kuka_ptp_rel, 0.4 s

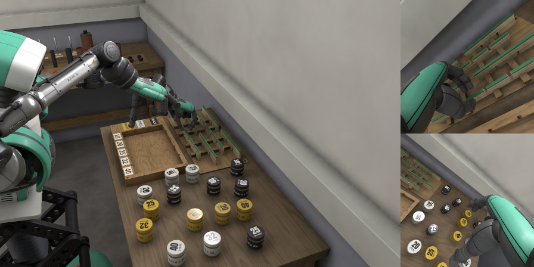R joints 11 127 35 118 114 -71 46, 430 -222 1189, 0 0 -100, 100 0 0, 96, tips 15 -12 123, 24 105 124, 6 106 125, -10 40 67, -22 39 60. L joints 92 38 -80 93 54 -76 57, 621 114 933, -1 1 -100, -100 -1 1, 18, tips 15 -30 124, 23 -64 125, 6 -64 125, -10 -40 66, -21 -39 59. Torso joints 210. Base. Camera 280 -1004 1642, 29 79 -54, 94 -34 -1

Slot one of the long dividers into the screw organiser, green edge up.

R: PTP_REL {A1 -0.11, A2 0.04, A3 -0.01, A4 -0.07, A5 -0.01, A6 0.06, A7 -0.04}
L: PTP_REL {A1 -0.29, A2 -0.17, A3 -0.11, A4 -0.30, A5 -0.25, A6 0.31, A7 0.01}
L: GRIP(22.3)
